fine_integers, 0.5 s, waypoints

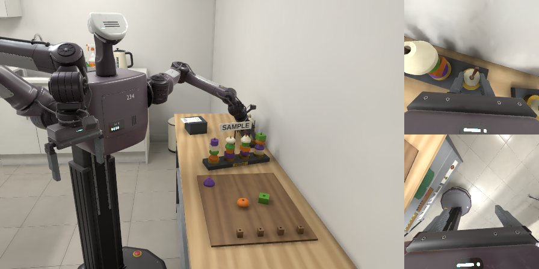R 331 -294 318, 0 0 -100, 0 -100 0, 110. L 266 761 57, 31 49 -82, 85 -53 0, 35. Base. Camera 993 -640 702, -57 73 -38, 78 62 3
33127,-29425,31773,-31395,3,26,11000,26631,76125,5691,-23972,-13336,-7669,3496,0,0,0

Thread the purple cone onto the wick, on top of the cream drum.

33187,-29275,31804,-31404,4,17,11000,26557,75997,5726,-24040,-13355,-7607,6196,-4,7,-2
